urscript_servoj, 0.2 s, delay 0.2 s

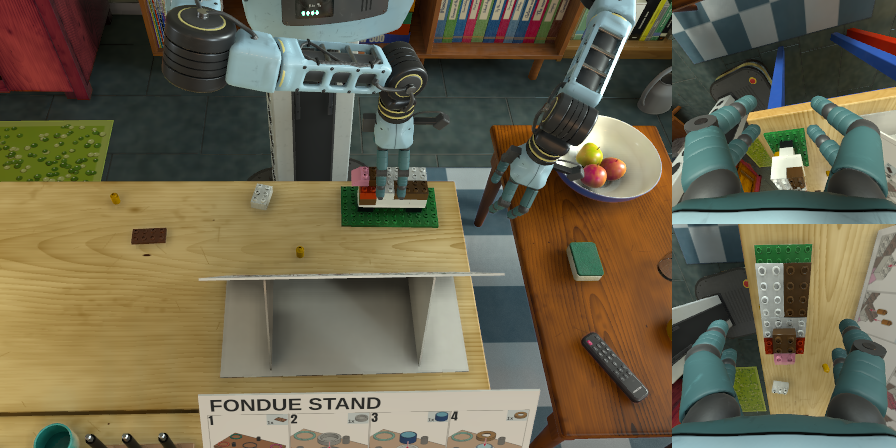R joints 103 8 -106 105 99 -72 107, 353 52 137, 1 3 -100, 97 -23 0, 112, tips 19 -66 131, 19 66 131, -19 66 132, -19 -66 132. L joints 84 67 -98 107 -85 75 13, 427 264 81, -9 -19 -98, 91 -42 0, 55, tips 18 35 131, 19 -36 131, -19 -36 131, -19 35 131. Torso joints 656. Base. Camera 1024 -238 1001, -54 16 -83, 23 97 4
servoj([1.8041, 0.1481, -1.8444, 1.8389, 1.7266, -1.2587, 1.8657]) # right
rq_move(0) # right
set_thumb([0.019, -0.066, 0.131]) # right
set_index([0.019, 0.066, 0.131]) # right
set_middle([-0.019, 0.066, 0.132]) # right
set_ring([-0.019, -0.066, 0.132]) # right
servoj([1.4606, 1.1705, -1.7070, 1.8704, -1.4790, 1.3032, 0.2306]) # left
rq_move(129) # left
set_thumb([0.018, 0.035, 0.131]) # left
set_index([0.019, -0.036, 0.131]) # left
set_middle([-0.019, -0.036, 0.131]) # left
set_ring([-0.019, 0.035, 0.131]) # left
set_torso([0.656])
set_base([0.000, 0.000, 0.0000])

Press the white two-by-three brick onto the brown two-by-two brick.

servoj([1.8383, 0.2501, -1.8701, 1.9378, 1.7275, -1.2405, 1.8540]) # right
rq_move(47) # right
set_thumb([0.019, -0.053, 0.131]) # right
set_index([0.019, 0.053, 0.131]) # right
set_middle([-0.019, 0.054, 0.131]) # right
set_ring([-0.019, -0.054, 0.132]) # right
servoj([1.5082, 1.1704, -1.6798, 1.9224, -1.4531, 1.3595, 0.2884]) # left
rq_move(128) # left
set_thumb([0.018, 0.036, 0.131]) # left
set_ring([-0.019, 0.036, 0.131]) # left
